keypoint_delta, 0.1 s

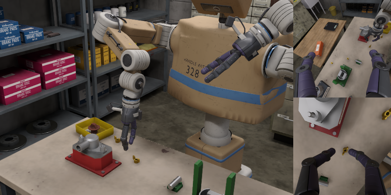R -60 647 1085, -6 100 -4, 32 6 95, 31, tips 0 -24 146, 0 23 146. L 162 307 872, -78 62 -5, 10 20 98, 126, tips 0 75 146, 0 -74 147. Base. Camera 1526, 0 40 92, 100 -1 0

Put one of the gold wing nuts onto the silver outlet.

R516524495502502507522498508t500500500i500500500 L500500500 B500500500
